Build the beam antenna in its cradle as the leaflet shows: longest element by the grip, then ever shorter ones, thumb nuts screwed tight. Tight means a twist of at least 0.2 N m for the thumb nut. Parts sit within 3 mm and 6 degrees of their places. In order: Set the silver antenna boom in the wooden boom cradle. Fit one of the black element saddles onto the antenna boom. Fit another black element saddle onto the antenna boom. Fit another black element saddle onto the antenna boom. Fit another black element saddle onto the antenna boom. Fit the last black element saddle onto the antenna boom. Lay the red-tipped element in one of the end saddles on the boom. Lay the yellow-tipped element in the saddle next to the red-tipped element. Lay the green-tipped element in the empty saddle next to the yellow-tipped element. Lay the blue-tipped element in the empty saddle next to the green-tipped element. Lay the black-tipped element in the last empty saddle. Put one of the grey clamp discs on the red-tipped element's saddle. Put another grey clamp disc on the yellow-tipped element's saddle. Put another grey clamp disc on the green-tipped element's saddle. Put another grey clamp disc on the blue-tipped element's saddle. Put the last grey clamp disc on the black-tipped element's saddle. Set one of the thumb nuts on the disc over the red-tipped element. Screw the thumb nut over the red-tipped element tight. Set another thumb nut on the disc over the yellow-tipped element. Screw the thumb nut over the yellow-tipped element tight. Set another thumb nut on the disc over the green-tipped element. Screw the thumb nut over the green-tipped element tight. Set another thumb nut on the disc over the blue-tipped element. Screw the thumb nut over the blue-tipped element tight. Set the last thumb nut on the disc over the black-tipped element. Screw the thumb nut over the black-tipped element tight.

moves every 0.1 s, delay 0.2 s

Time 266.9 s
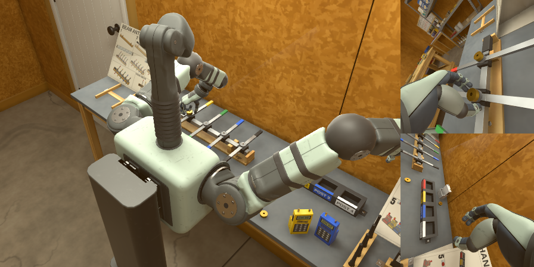C540 R632679438500600500505500600035t512515604i520563605m506563605r491534555e571613382 L485734567500600501594500535031t513483604i520439605m505439605r492466555e489655517

Li499506500
L498499498500500499500t501500499i499502499m500499500
Lt502487496i498508498m500505498r500500499
Lt503474490i498513495m499511495r500500497
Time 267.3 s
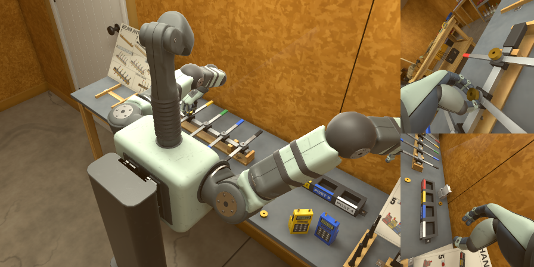C540 R631679438500600500505500600035t512515604i520563605m506563605r491534555e571613382 L486734567500600500586500551022t512478605i520444606m505445605r492466555e488660518

L498500499500513500500t504467486i498518494m499514494
L497500500500535500500i498518493
L496500500500550500500t503475490i498515495m500509496r500500498
L497500500500555500500t504478492i497513496m501508497r500500498e495455489
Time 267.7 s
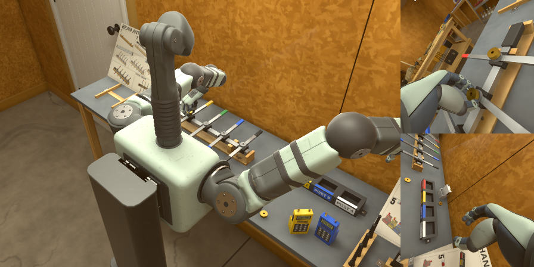C540 R632679438500600500505500600035t512515604i520563605m506563605r491534555e571613382 L486734566500600500596500528016t511475604i521445605m504447604r492466553e489654517

L497500502500556499500i496514495m501505498r500500498
L498500502500555499500t506478492r500500498
L498501501500556500500
L499501501500555500500t504480493i498513496m500504499r500500498
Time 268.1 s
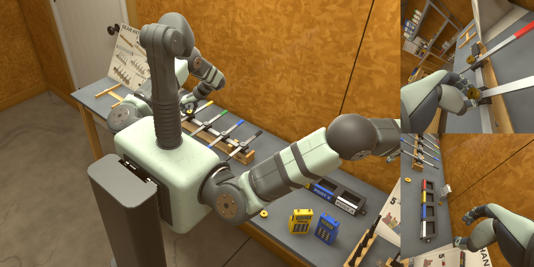C540 R631679438500600500505500600035t512515604i520563605m506563605r491534555e571613382 L485734567500600500584500446016t511475604i521444605m505449603r492466550e485635512

L499501501499555499500t503482493i498513496m500503499r500499498
L500501500499556499500t502483494
L500501500500554499500t502485495i497515496
L500501500500551499500r500499499
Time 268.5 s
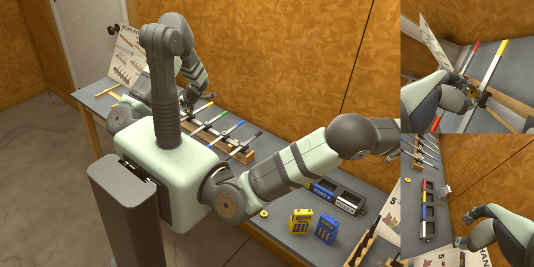C540 R631679438500600500505500600035t512515604i520563605m506563605r491534555e571613383 L485734567500600499525499403016t513474604i521443606m505449604r492465548e476625512

L500501500499549499500
L501501499499549499500m501503499
L501501499500548499500t501488496i498511497m500502499
L501501498500535499500t500496499i499504499m500501500
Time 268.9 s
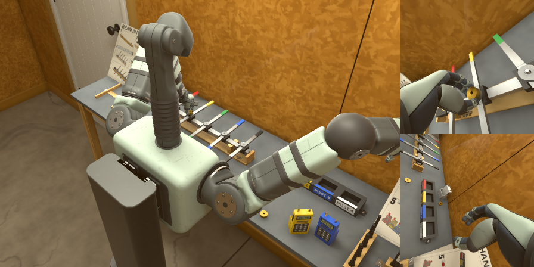C540 R631679438500600500505500600035t512515604i520563605m506563605r491534555e571613383 L484734568500600500451499413016t513475604i521443606m504449604r492464547e458624519

L501501497499519500500t499500500i500499500m499500500
L500501497499508501500t499500500m500499500
L500500497t500500499i500499500
Lt500501500i500499500m501499500
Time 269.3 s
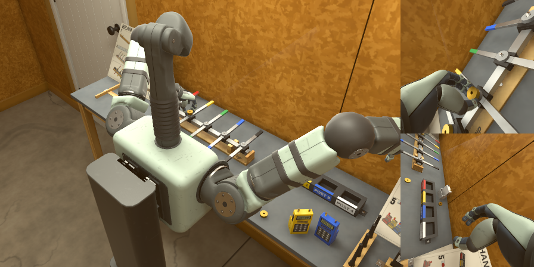C540 R631679439500600500505500600035t512515604i520563605m506563605r491534555e571613382 L485734568500600500418500443020t512476604i521442606m504447604r492464547e452627523

Lt500502500i500497500m500498500
Lt501507500i500495499m501493500r500501503
L500500498500499500500t500508500i500495499m501490500r500502505
L501500498500497500500t500506500m501491500r500502506
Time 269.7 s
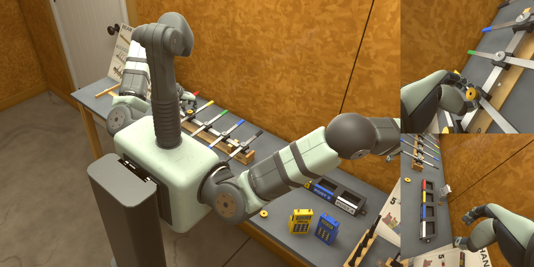C540 R631679438500600500505500600035t512515604i520563605m506563605r491534555e571613382 L485734567500600500418500443023t512478604i521440606m504444604r492464547e452627523

L501499499500486500500i499499500m500496501r500501505
L500499500500470500500m500500501
L500499499500461500500r500500502
L499499499500459501500
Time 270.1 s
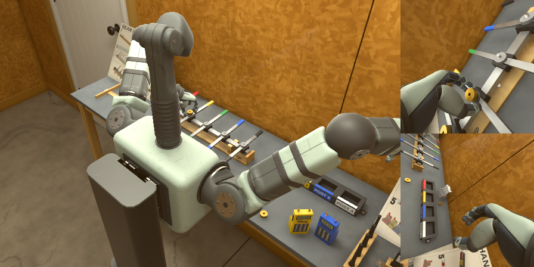C540 R631679438500600500505500600035t512515604i520563605m506563605r491534555e571613382 L485735567500600499428500430037t512485604i520436605m505435605r492467554e456625520

L499499499500459501500t500496501i500504500m500503500
L500499499501460501500t500492501i500507500m500506500
L499499500501472501500t500489500i500510500m500509500
L499500500501488500500t500495500i500505500m500505500
